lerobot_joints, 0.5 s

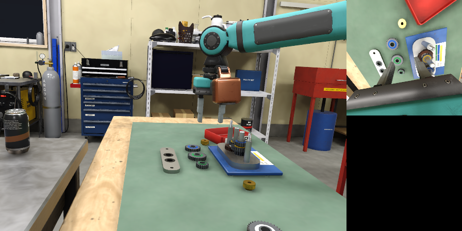R joints 54 14 86 0 80 -125, 494 -600 929, 0 0 -100, -94 33 0, 53. Camera 951 54 1098, -44 -87 -21, -90 44 5
{"j1.pos": 54.2, "j2.pos": 14.0, "j3.pos": 86.0, "j4.pos": 0.1, "j5.pos": 79.6, "j6.pos": -124.9, "grip.pos": 48}

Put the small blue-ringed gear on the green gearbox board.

{"j1.pos": 52.6, "j2.pos": 4.3, "j3.pos": 97.6, "j4.pos": 0.1, "j5.pos": 77.9, "j6.pos": -123.3, "grip.pos": 45}
